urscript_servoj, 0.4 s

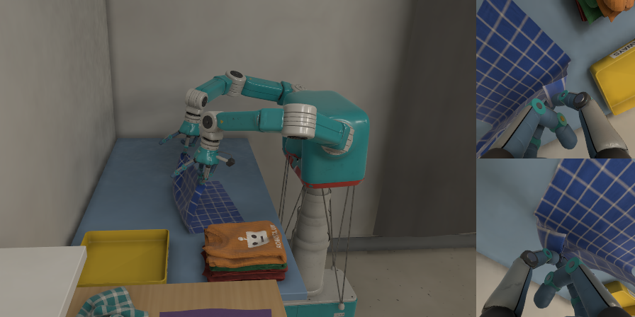R joints 109 17 -87 57 101 -79 -25, 567 26 170, 21 4 -98, 7 100 5, 0, tips 0 -3 120, -17 0 79, 0 9 122, -98 0 106. L joints 111 71 -103 101 101 -70 -32, 520 308 170, 20 4 -98, -18 98 0, 0, tips 0 3 119, -17 0 79, 0 -9 123, -98 0 106. Torso joints 355. Base. Camera 592 1574 786, -14 -91 -38, -99 13 4
servoj([1.9037, 0.3047, -1.5151, 0.9926, 1.7604, -1.3708, -0.4287]) # right
rq_move(255) # right
set_thumb([0.000, -0.003, 0.120]) # right
set_index([-0.017, 0.000, 0.079]) # right
set_middle([0.000, 0.009, 0.122]) # right
set_ring([-0.098, 0.000, 0.106]) # right
servoj([1.9313, 1.2440, -1.8049, 1.7617, 1.7690, -1.2202, -0.5541]) # left
rq_move(255) # left
set_thumb([0.000, 0.003, 0.119]) # left
set_index([-0.017, 0.000, 0.079]) # left
set_middle([0.000, -0.009, 0.123]) # left
set_ring([-0.098, 0.000, 0.106]) # left
set_torso([0.355])
set_base([0.000, 0.000, 0.0000])

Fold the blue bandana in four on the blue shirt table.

servoj([1.8878, 0.3888, -1.5356, 1.2397, 1.8224, -1.3747, -0.3700]) # right
set_thumb([0.000, 0.000, 0.118]) # right
set_index([-0.017, 0.000, 0.080]) # right
set_middle([0.000, 0.001, 0.118]) # right
servoj([1.9428, 1.2936, -1.8476, 1.9273, 1.8196, -1.2215, -0.4767]) # left
set_thumb([0.000, 0.000, 0.118]) # left
set_middle([0.000, -0.001, 0.119]) # left
set_base([0.000, 0.000, 0.0003])
